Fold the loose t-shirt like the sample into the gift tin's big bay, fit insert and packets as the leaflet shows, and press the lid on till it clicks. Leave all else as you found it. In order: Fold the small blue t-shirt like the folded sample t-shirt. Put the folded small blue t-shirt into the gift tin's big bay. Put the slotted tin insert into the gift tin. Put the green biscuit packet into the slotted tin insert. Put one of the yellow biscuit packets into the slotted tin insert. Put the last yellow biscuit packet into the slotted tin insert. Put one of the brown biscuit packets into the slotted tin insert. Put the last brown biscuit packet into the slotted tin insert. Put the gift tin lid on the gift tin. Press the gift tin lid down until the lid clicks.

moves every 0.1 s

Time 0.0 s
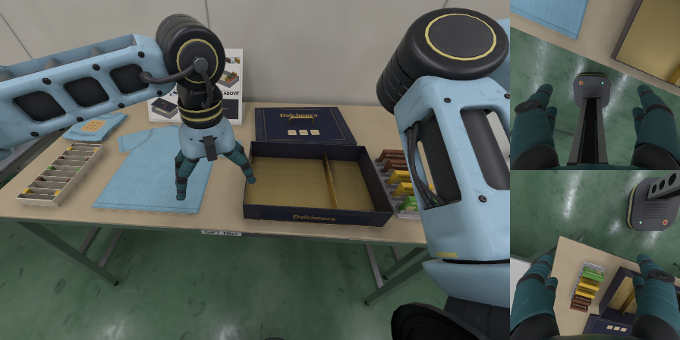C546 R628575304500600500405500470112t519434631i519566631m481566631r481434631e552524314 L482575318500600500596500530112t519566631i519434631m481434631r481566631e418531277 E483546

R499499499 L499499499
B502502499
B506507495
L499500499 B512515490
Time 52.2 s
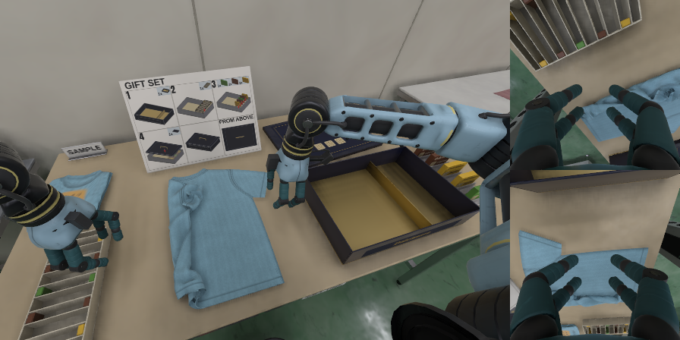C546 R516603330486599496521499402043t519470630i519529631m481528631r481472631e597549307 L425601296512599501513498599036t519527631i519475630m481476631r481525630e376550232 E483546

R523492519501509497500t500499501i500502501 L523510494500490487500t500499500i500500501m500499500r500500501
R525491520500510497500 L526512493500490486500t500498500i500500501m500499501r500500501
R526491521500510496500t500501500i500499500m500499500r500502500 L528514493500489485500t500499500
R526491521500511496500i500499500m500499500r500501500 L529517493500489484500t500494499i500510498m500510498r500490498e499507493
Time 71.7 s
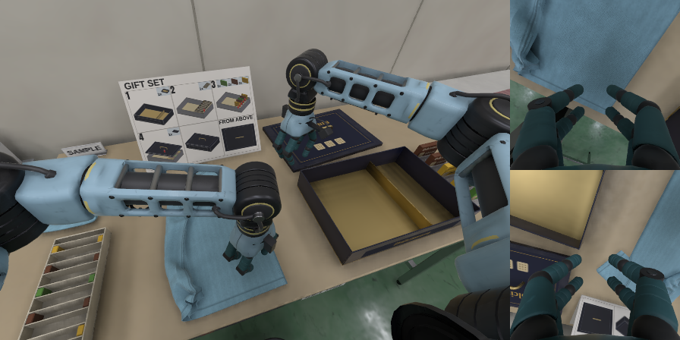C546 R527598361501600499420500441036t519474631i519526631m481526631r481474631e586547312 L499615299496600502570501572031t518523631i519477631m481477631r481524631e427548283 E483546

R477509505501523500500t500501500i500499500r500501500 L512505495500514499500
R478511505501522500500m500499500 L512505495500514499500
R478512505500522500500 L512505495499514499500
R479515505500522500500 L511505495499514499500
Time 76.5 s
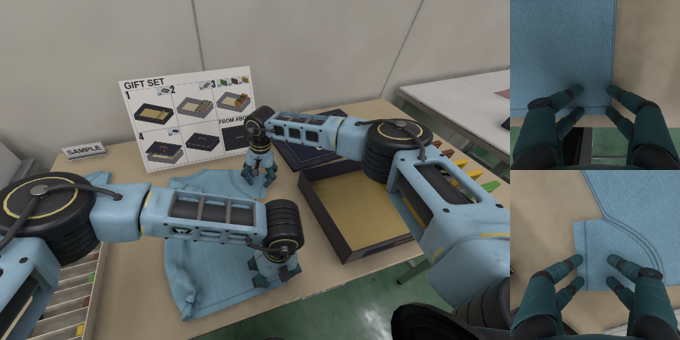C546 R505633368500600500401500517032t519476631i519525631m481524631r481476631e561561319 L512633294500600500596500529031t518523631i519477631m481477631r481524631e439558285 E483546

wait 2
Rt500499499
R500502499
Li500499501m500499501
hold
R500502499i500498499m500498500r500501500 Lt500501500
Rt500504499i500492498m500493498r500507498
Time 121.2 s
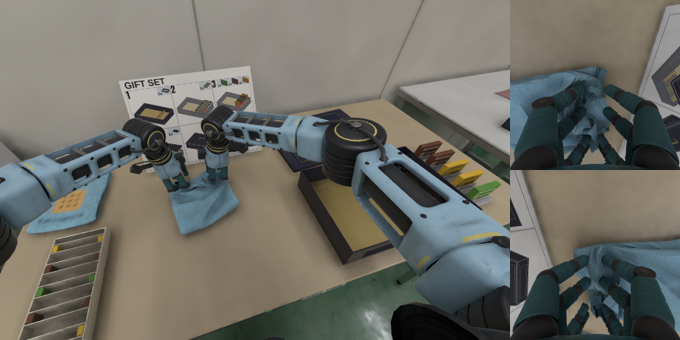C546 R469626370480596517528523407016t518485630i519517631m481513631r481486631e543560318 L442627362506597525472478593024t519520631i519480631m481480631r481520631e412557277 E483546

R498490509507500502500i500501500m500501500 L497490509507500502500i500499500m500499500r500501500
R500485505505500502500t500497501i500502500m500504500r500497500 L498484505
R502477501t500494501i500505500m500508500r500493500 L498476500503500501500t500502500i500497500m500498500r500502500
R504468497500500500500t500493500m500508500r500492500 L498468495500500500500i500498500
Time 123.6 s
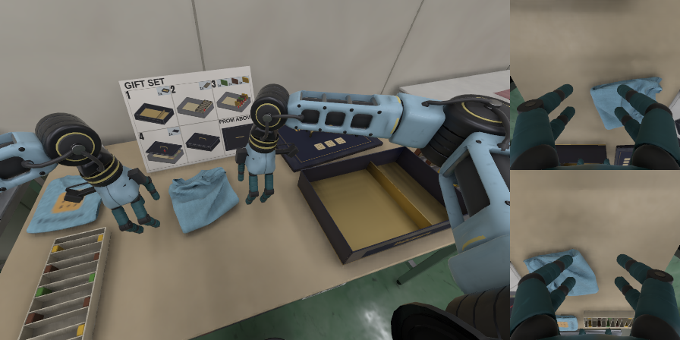C546 R499604336483598495529500404060t518462631i519538631m481538631r481462631e581548315 L439604318516599505471500596060t519538631i519462631m481462631r481538631e385545253 E483546

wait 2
R496501501501499500500 L506501501500499501500t500499500i500501500m500501500r500499500
R491502503502497500500t500501500i500498500m500498500r500502500 L512503503501498502500
R485504505503495499500i500499500m500499500r500501500 L519505505502497503500t500494500i500509499m500509499r500491499
R482506506504494499500 L523507506503497503500t500497500i500504500m500504500r500497500
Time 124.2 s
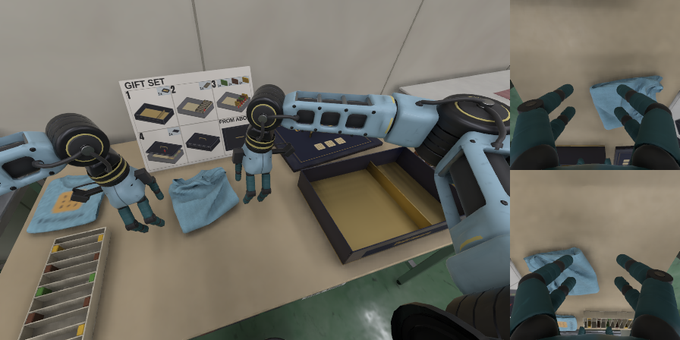C546 R497605337483599496532502405058t518463631i519537631m481537631r481463631e579548316 L442605319514599506469498595057t519537631i519463631m481464631r481536631e387545256 E483546

R479508506506493500500t500505500i500492500m500492500r500508500 L526510506504496503500t500490499i500515498m500515498r500485498
R478511506507492500500t500501500i500499500m500499500r500501500 L527512506504495504500t500499500i500501500m500500501r500500501
R478514506507491500500t500508500i500489499m500488499r500512499 L528515506505495505500t500494500i500508499m500508499r500492499
R479517507507491500500t500501500i500501500m500501500r500499500 L527517506505494505500t500500501i500499501m500499501r500501501
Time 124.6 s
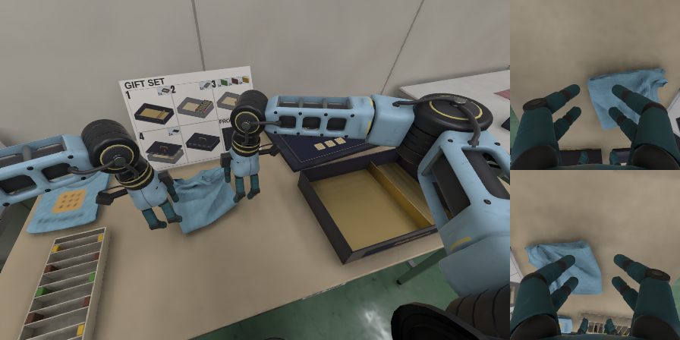C546 R490608340484599501539507408052t518465631i519534631m481533631r481467631e572549318 L450608321510599510465494593043t519531630i519472631m481471630r481529631e392545262 E483546

R481519506507490500500i500501500m500501500r500499500 L524519506505494505500i500498500m500499500r500501500
R484521505508490500500t500499500i500502500m500503500r500497500 L520521505505494505500t500500501i500500501m500500501r500500501
R487522503508490500500m500501500r500499500 L516522503505494505500t500499500i500499500m500500501r500501500
R491523502508491500500t500501500i500498500m500499500r500502500 L511523502505494505500
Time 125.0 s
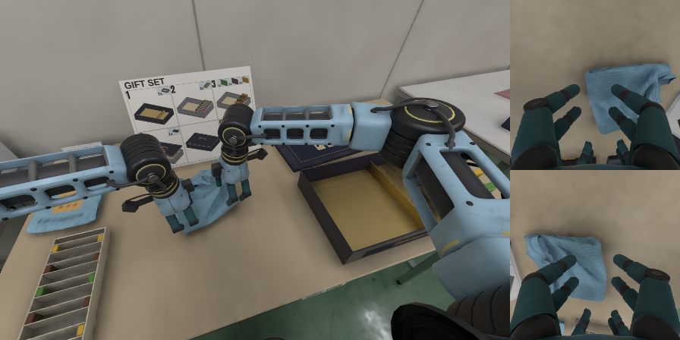C546 R484614342485599506549513414050t518467631i519533631m481533631r481467631e566552319 L457615324503599516459487590042t519530631i519471631m481472631r481529631e398546268 E483546

R495523501506493500500i500499500r500501500 L507522500504496504500
R497523499504495501500 L503523499
R499524499 L501523499501499501500e506506505
R500524499 L500522499r500499500e503507503
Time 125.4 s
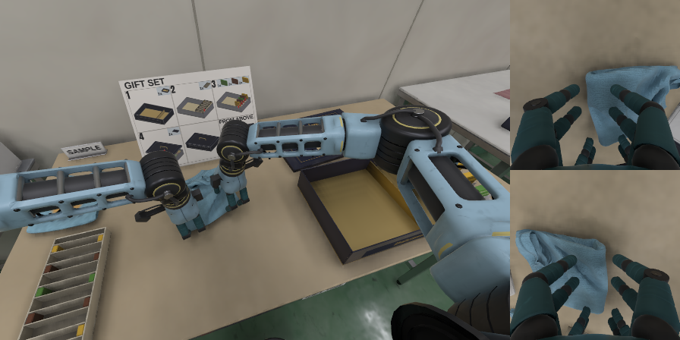C546 R482623343484598511556519419048t518468631i519532631m481532631r481468631e564555320 L459624324498598519456482588041t519529631i519471631m481472632r481529631e401549270 E483546

R501521499 L500519499
R501517499501500500500 L500515499
R501511499 L500511498
R500506499 L500505499
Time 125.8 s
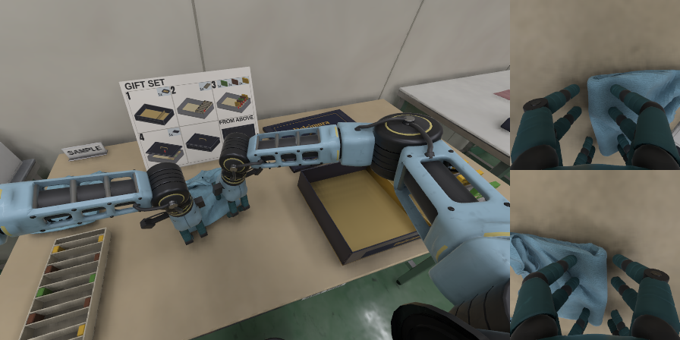C546 R482630343484598512556519419048t518468631i519532631m481532631r481468631e564558319 L459630324498598520456482588041t519529631i519471631m481472632r481528631e402552271 E483546

hold
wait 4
R500500499 L500500499
L500501499
L500502499
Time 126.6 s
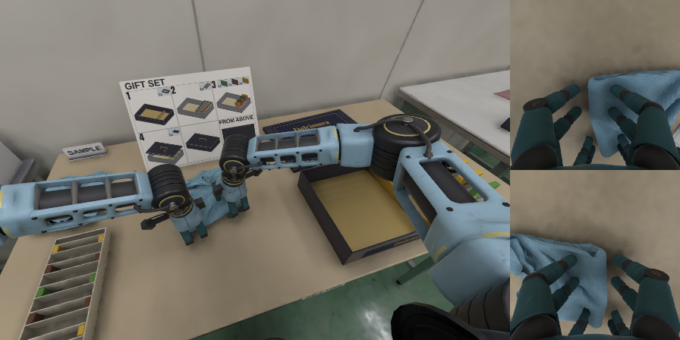C546 R482631343484598512556519419048t518468631i519532631m481532631r481468631e563558319 L459631324498598520456481588041t519529631i519471631m481472632r481528631e402552271 E483546

R501501499
L501502499
hold
L500502499
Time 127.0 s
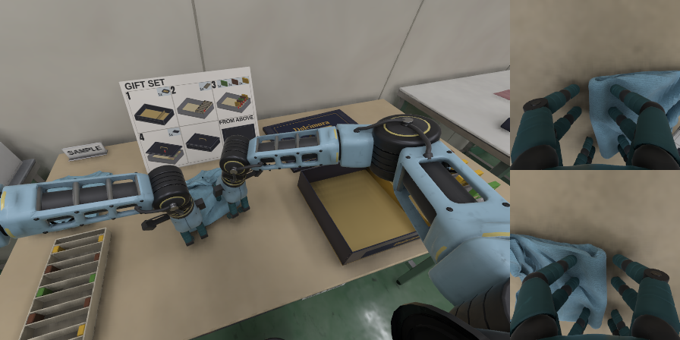C546 R482631343484598512556519419048t518468631i519532631m481532631r481468631e563559319 L459632324498598520456481588041t519529631i519471631m481472632r481528631e402553271 E483546

R500500499
L500501499t500499500
L500501499
hold
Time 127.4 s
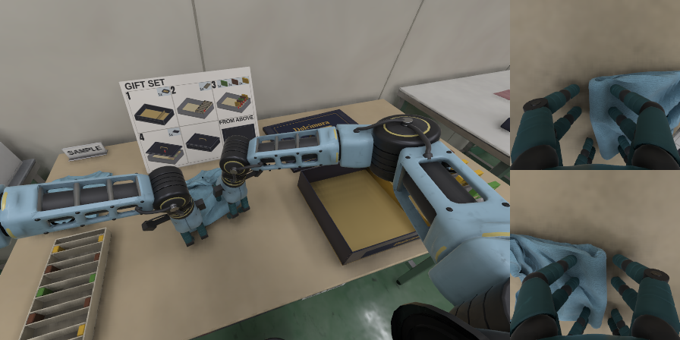C546 R482632343484598512556519419048t518468631i519532631m481532631r481468631e563559319 L459632324498598520456481588041t519528631i519471631m481472632r481528631e402553271 E483546

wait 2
R500500499 Lm500502499
R500501499t500512497i500482496m500482496r500518496 Lt500490498i500515497m500516496r500485497
Rt500524493i500465488m500465488r500535488 Lt500479493i500531489m500532487r500469489
R500501499t500533487i500454476m500454476r500546476 L500501499t500469486i500544476m500544475r500456476
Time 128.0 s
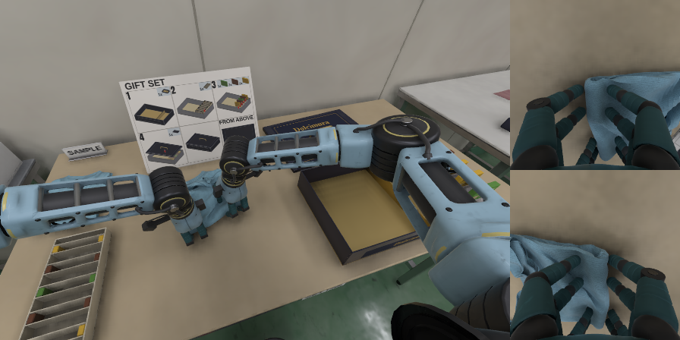C546 R482632343484598512556519419036t518473630i519525630m481525630r481475630e563559319 L459632324498598520456481588031t519524630i519477630m481479630r481523630e402553271 E483546

R500501499t500528488i500462478m500462478r500538478 Lt500472486i500538476m500537476r500462476
Rt500519493i500477487m500475486r500525486 Lt500481492i500524486m500527484r500471483
R500501500t500516495i500481491m500478489r500522489 L500501500t500482493i500522488m500525486r500472484
R500502500t500519492i500477487m500474485r500526485 Lt500481491i500525485m500528483r500470481
Rt500522489i500472482m500470481r500530480 Lt500478488i500529481m500531479r500467477
Rt500523489i500471481m500469480r500531480 L500501500i500530480m500532478r500466477
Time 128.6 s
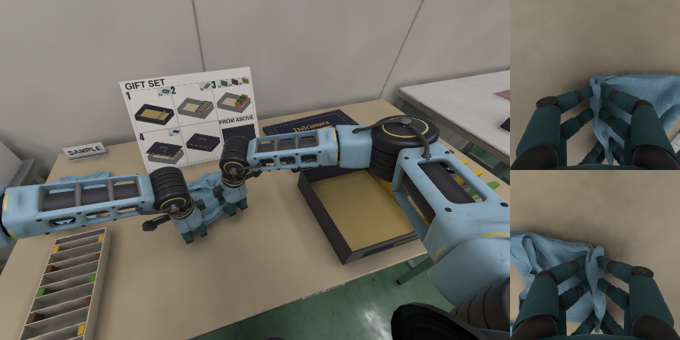C546 R482632343483598512556519420005t518487628i519508626m481509627r481490627e563559320 L459633325498598520456481588004t519512628i519492626m481492627r481511628e402553272 E483546

R501503500t500523488i500470480m500469479r500532479 Lt500477488r500465476
Rm500469478r500532478 L500502500
R501504500t501524487i500470479m500468477r500533477
Lt500477487i500531479m500532477r500464475
R500504500 L500502500
R500504500t500524487
hold
Li500531478
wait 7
R501500500 L499498501
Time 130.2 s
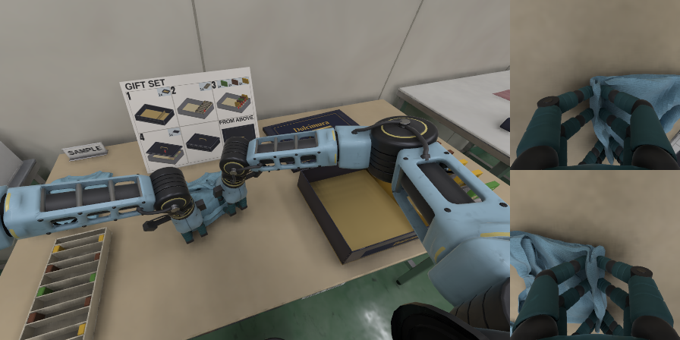C546 R482633344483598512556520420004t518487628i519507626m481509627r481491627e563559320 L459633325498598520456481588003t519511628i519492627m481492627r481511629e402553272 E483546

R501497500 L499494501500499500500
R500492500499500500500 L499490501
R500489501 L500487501m500533476
R500485501 L500484501501499500500
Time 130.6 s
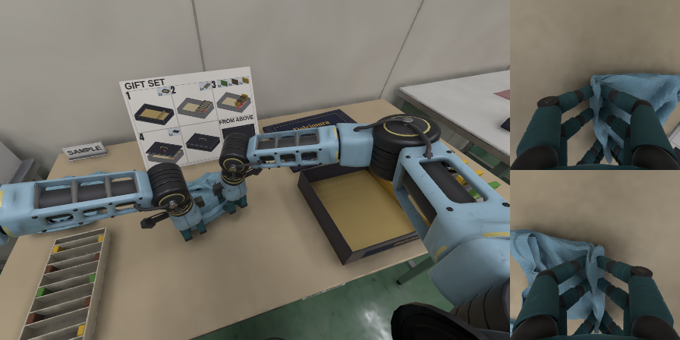C546 R482631343483598512556519419004t518487628i519507626m481509627r481491627e563558319 L459631325498598520455481587003t519511628i519492627m481492627r481511629e402552271 E483546

R501482500i500469479 L500481501t500476487r500464474
R500479500500499501500 L499479501501498499500
R500478501499499501500t500524487 L499477502
R500477502i500469478 L499476503500498499500t500476486
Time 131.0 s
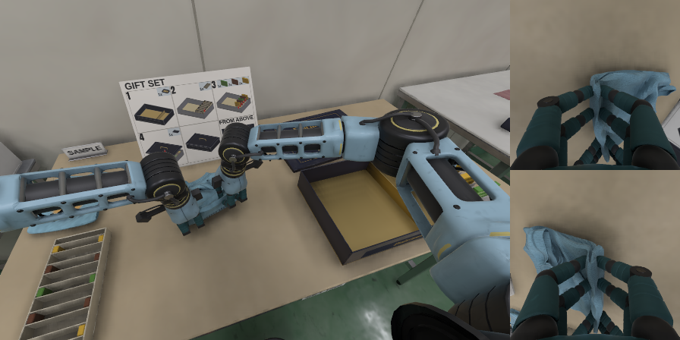C546 R482623344482598511557519420004t518487628i519507627m481509627r481491627e564556320 L459623326498598521453481586003t519511628i519492627m481493627r481512629e400549270 E483546

R500476502 L499475503
R500474502499501500500m500467476r500533476 L498474504
R499473503500502500500 L498473505
R499472504500503500500 L497472507
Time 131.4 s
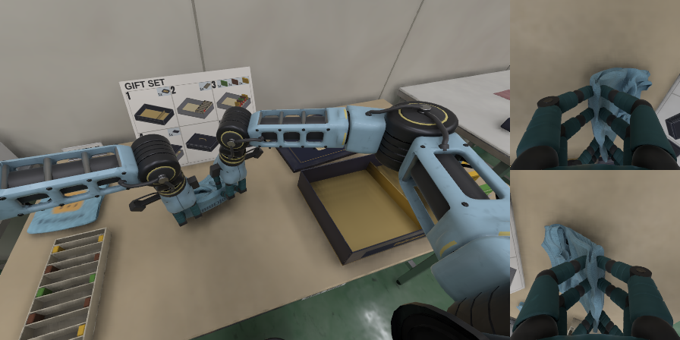C546 R482615345482598510555518419004t518487628i519507627m481509627r481491627e565553320 L458615327498598521453481586003t519511628i519492627m481493627r481512629e400546270 E483546

R499472505500503500500 L496472509500501500500
R498471505500503500500 L496471510
R498471505500503500500 L496471510
R498470505500503500500 L496469510501501500500
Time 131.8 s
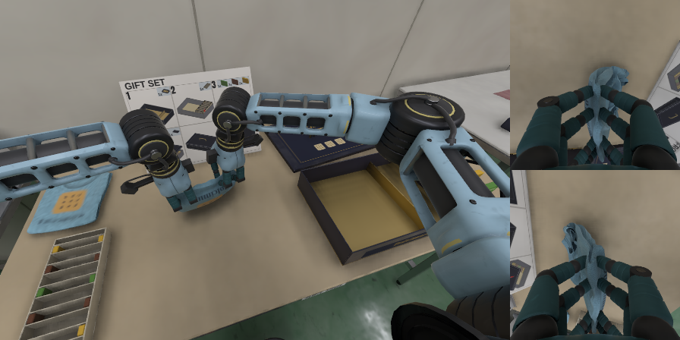C546 R481607347483598511553518417004t518487628i519507627m481509627r481491627e564549319 L457606331499598520453481586003t519511628i519492627m481493627r481512629e400543269 E483546

R499469505500503500500 L496470509
R500469504500503500500 L497469508501502500500
R500468503500503500500 L498469505
R501469501500504500500 L500469503500503501500
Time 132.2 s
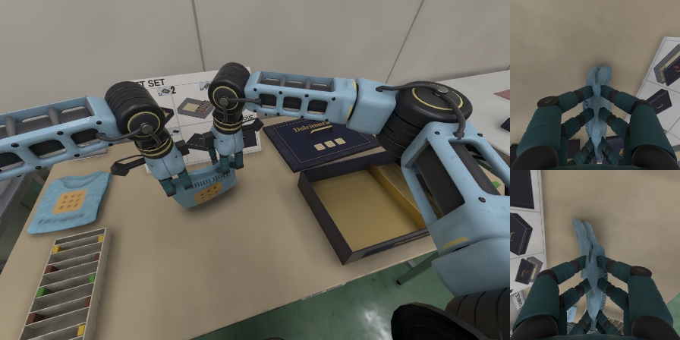C546 R481597349483598511550518415004t518487628i519507627m481509627r481491627e563545319 L456596334499598521455481587003t519511628i519492627m481493627r481512629e401539269 E483546

R503469499501506500500 L501469500500503501500
R504469495501507500500 L502470499500504500500
R506470493500507500500 L503469499500504500500
R507470491500507500500 L504470498500504500500
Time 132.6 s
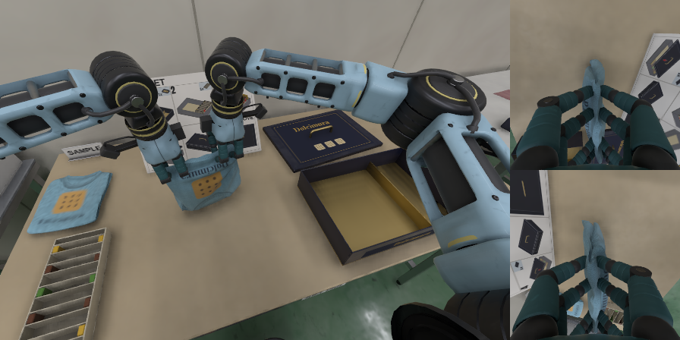C546 R482585348484598513543519412004t518487628i519507627m481509627r481491627e564541319 L456585334500598521459481589003t519511628i519492627m481493627r481512629e402535269 E483546

R509470491500507500500 L505470499500505500500e506486499
R510471490500506500500e505485496 L505471498500504500500
R510471489500506500500 L506471498500504500500
R510471489500505499500 L507471496500504500500
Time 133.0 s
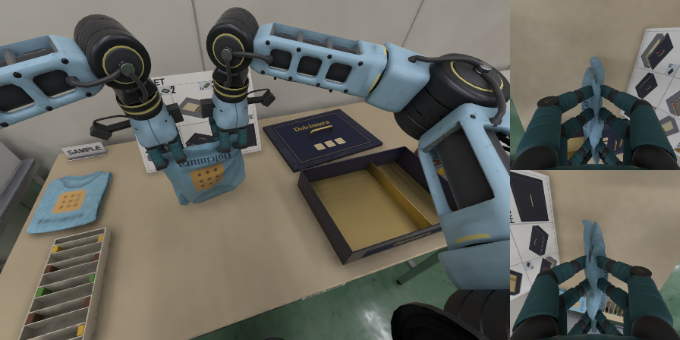C546 R485575345484598514537519409004t518487628i519507627m481509627r481491627e566536317 L458575334501598521463481591003t519511628i519492627m481493627r481512629e404530268 E483546

R511471489500505499500 L508471495500504500500
R511471488499505499500 L509472494500504500500
R512472488499504500500 L510472492500504500500
R513474487499504500500 L512474490500504500500
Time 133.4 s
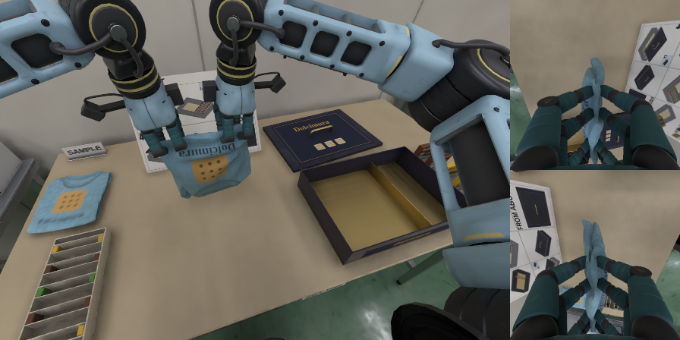C546 R489567342486598515532519407004t518487628i519507627m481509627r481491627e569531316 L461567332502598521467481592003t519511628i519492627m481493627r481512629e406527268 E483546

R513476488500503500500t501525486 L512475490500503500500
R512479488500503500500 L511478491500503500500
R510482490 L509482492
R506488493 L506488494500502500500
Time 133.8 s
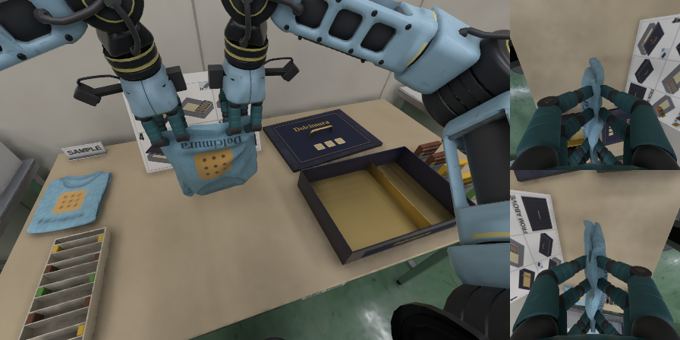C546 R492560338486598515529519406004t518487628i519507627m481509627r481491627e572529314 L464559330502598521470481594003t519511628i519492627m481493627r481512629e408523268 E483546

hold
hold
hold
R500499499
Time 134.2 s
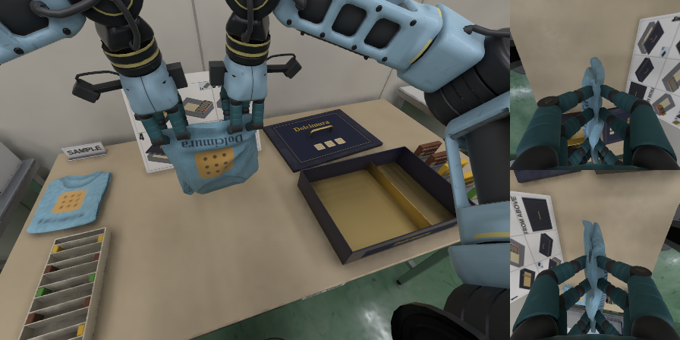C546 R493558337486598515529519406004t518487628i519507627m481509627r481491627e572528314 L465558329503598521471481594003t519511628i519492627m481493627r481512629e408523268 E483546

R500499498500501500500
hold
hold
hold
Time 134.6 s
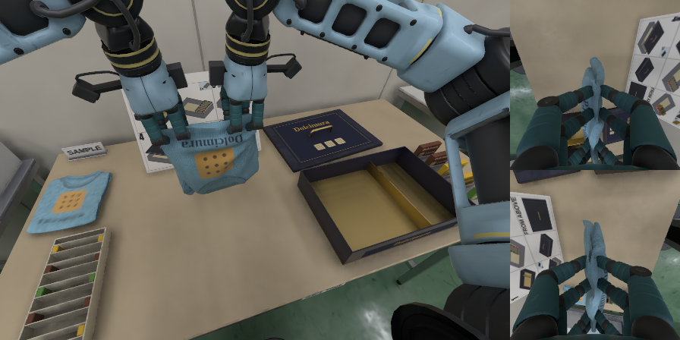C546 R493558337486598515529518406004t518487628i519507627m481509627r481491627e572528314 L465558329503598521471481594003t519511628i519492627m481493627r481512629e408523268 E483546

hold
hold
hold
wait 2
B500497500
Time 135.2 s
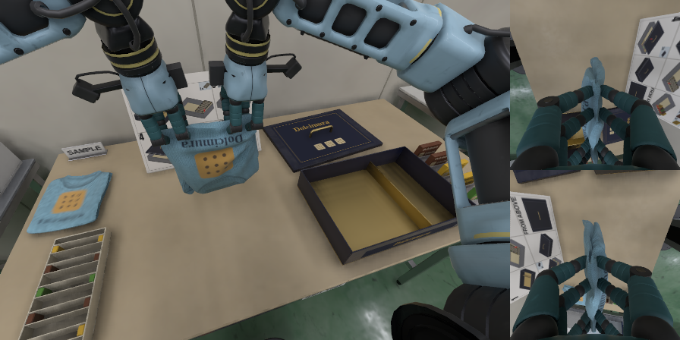C546 R493558337486598515529518406004t518487628i519507627m481509627r481491627e572528314 L465558329503598521471481594003t519511628i519492627m481493627r481512629e408523268 E483546

B500490500
B500480500
B500471500
B500462500
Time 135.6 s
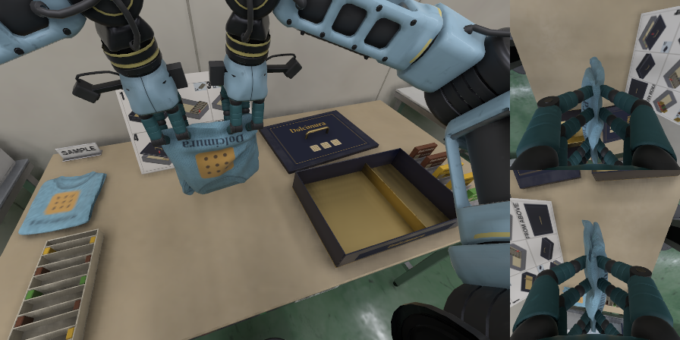C546 R494558337486598515529518406004t518487628i519507627m481509627r481491627e573528314 L465558329503598521471481594003t519511628i519492627m481493627r481512629e410523268 E483546

B500454500
B500447500
B499441501
B499437501
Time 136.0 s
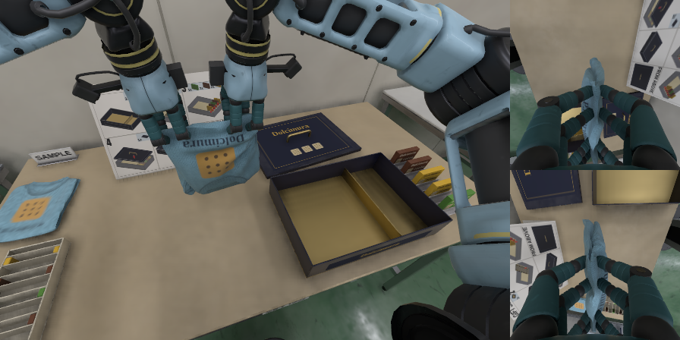C546 R493558337486598515529518406004t518487628i519507627m481509627r481491627e576528315 L465558329503598521471481594003t519511628i519492627m481493627r481512629e412523269 E483546

B500434500
B500433500
B500433500
B500434500
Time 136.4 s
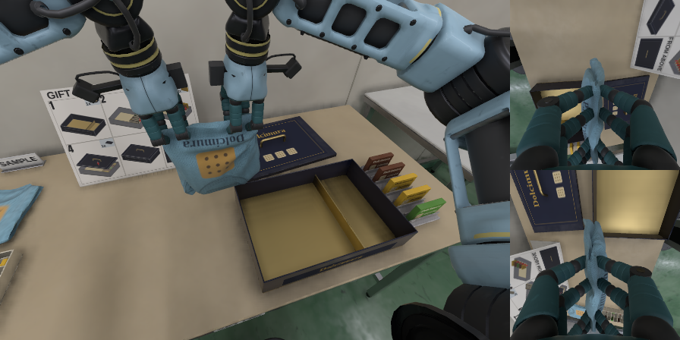C546 R493558337486598515529518406004t518487628i519507627m481509627r481491627e572528314 L465558329503598521471481594003t519511628i519492627m481493627r481512629e408523268 E483546

B500437500
B499441500
B499446500
B500453500
